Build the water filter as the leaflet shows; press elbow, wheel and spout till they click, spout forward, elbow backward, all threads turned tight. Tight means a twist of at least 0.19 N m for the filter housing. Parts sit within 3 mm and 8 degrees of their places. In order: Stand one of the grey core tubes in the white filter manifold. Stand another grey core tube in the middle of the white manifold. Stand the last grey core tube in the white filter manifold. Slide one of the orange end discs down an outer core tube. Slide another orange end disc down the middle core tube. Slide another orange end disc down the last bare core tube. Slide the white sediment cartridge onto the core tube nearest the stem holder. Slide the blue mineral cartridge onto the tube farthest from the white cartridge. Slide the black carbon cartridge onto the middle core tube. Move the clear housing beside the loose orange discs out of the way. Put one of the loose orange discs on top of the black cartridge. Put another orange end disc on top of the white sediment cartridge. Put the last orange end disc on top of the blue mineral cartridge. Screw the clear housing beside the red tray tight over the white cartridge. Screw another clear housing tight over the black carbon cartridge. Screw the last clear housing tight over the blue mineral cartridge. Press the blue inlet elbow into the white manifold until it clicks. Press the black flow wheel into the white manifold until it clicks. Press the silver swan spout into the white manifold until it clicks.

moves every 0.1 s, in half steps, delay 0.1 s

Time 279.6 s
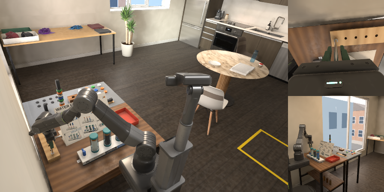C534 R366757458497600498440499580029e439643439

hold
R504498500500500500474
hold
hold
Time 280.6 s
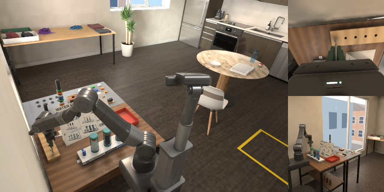C534 R366754459497600498440500580010e440642439

R507428505500502500500
R534434532500514500500
R565452566500528500500
R585468587499536498500
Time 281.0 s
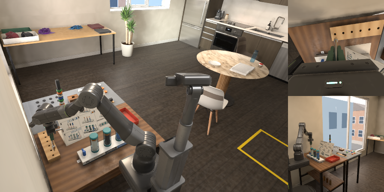C534 R370741463497600499446499584010e447635440

R591480595499540498500
R591488595500542500500
R593492594502542499500
R595496591501540497500
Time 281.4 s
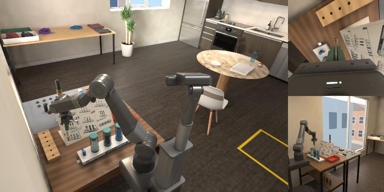C534 R389737484496600499473500596010e458626449

R597496585501540497500
R602496578501540497500
R608496571501542497500
R613494564502542499500
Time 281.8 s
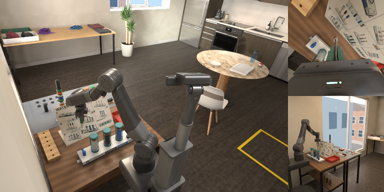C534 R410737502498600500503501600010e469621457

R618494555502542499500
R621496544499540498500
R624496536499540498500
R626496528501540497500
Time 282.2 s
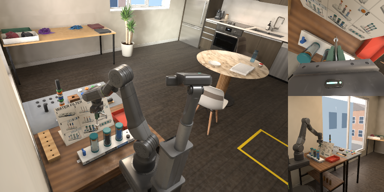C534 R436736513498600500534501594010e481616461

R629496520501540497500
R629498515499540498500
R628502514499540498500
R626510514499540498500
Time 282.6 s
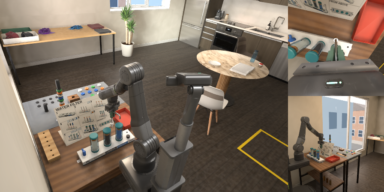C534 R463736518499600500560501580010e494612461

R619518514501536497500
R598530511501530497500
R571540507499522498500
R536540504
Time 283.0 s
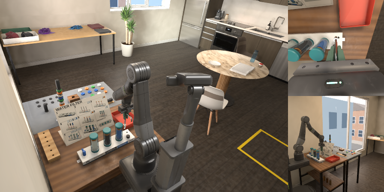C534 R486741520499600500578501562010e503610463

R512530501
R499516498502500499500
R499506498
hold
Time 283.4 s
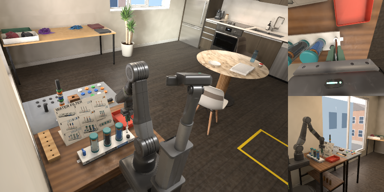C534 R489747521500600500580500560010e501612469

hold
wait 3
R498500496
hold
hold
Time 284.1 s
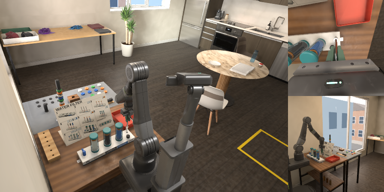C534 R489747521500600500580500560010e501612469

hold
R501500497496500497500
R501502497493500495500
R500502500
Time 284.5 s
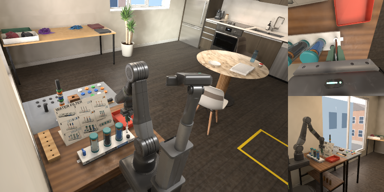C534 R489747520501600499580500560010e501613469

hold
hold
R501500497499500498500
hold
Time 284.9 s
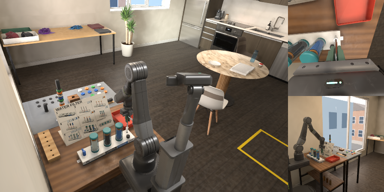C534 R489747520502600497580500560010e500613471

hold
hold
R499500498
R499506498
R501510497
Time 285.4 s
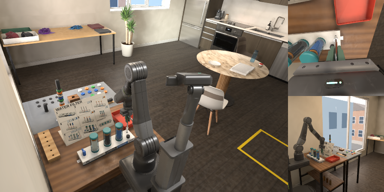C534 R489748520503600496580500560010e499613471

R501510497
R500508500
R500510500
R502510499
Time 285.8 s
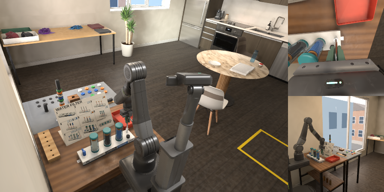C534 R489750520503600496580500560010e498614473

R501510497
R501510497
R499510498
R500510500
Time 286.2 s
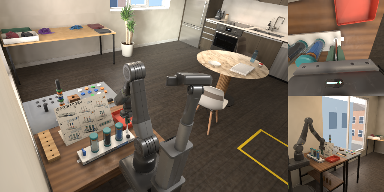C534 R489753520503600496580500560010e497615475

R502510499
R502510499
R501510497
R501510497
